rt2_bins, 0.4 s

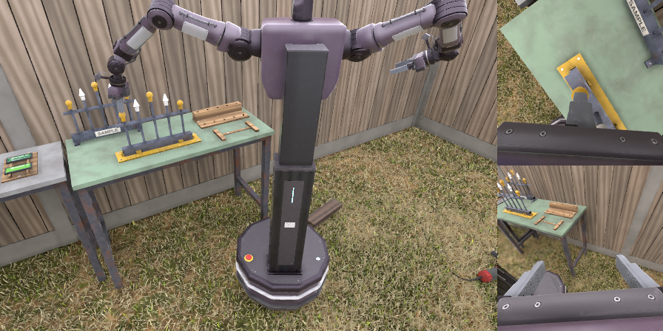R 263 -492 1181, 45 75 -49, 86 -52 0, 110. L 140 777 1027, 3 15 -99, 99 -13 1, 0. Base. Camera -1188 164 1615, 83 1 -56, 1 -100 0

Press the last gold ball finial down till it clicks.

0 128 129 129 128 128 128 0 128 129 127 128 128 128 254 128 128 128
